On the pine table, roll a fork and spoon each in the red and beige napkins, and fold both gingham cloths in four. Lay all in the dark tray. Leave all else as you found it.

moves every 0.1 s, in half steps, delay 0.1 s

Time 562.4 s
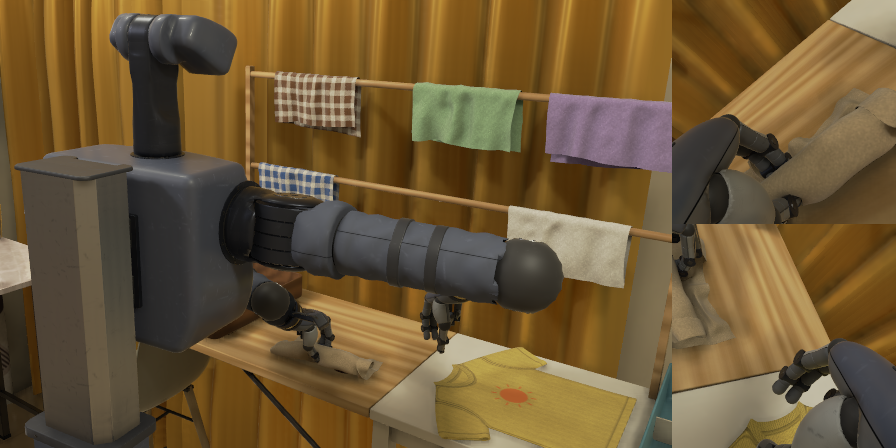C517 R555645542500600500480500598040t515519624i524574625m506574625r490540566l479539560e562574442 L498668565512598518446522419004t516458622i523440624m506440623r490457556l478458551e418617590

hold
Lm500504499
hold
hold
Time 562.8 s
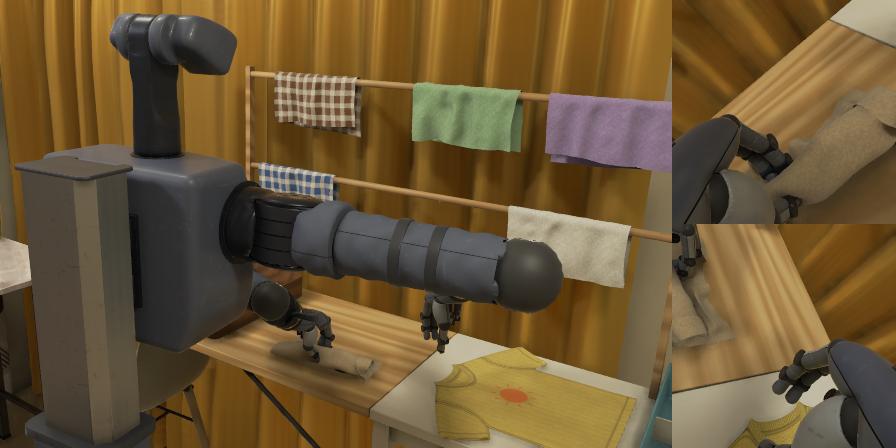C517 R555645542500600500480500598040t515519624i524574625m506574625r490540566l479539560e562574442 L498668565512598518446522419003t516459622i523440624m506441623r490457556l478458551e418617590

hold
hold
hold
hold
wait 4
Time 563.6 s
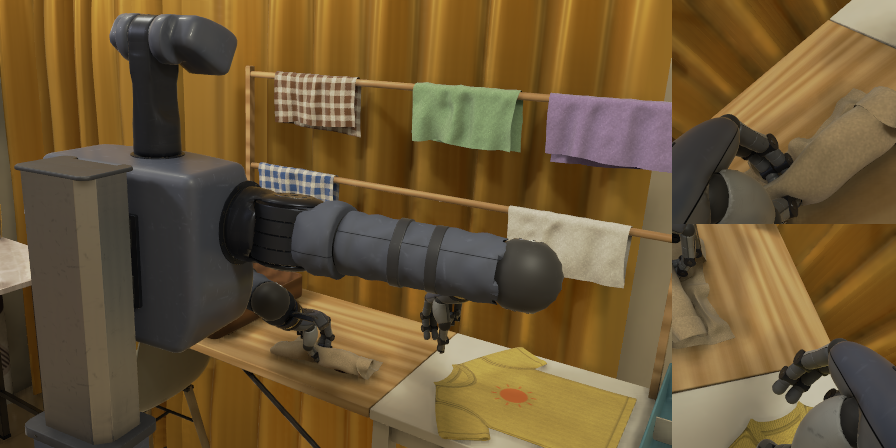C517 R555645542500600500480500598040t515519624i524574625m506574625r490540566l479539560e562574442 L498668565512598518446522419003t516459622i523441624m506441623r490457556l478458551e418617590

hold
hold
hold
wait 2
L499502502495500504500
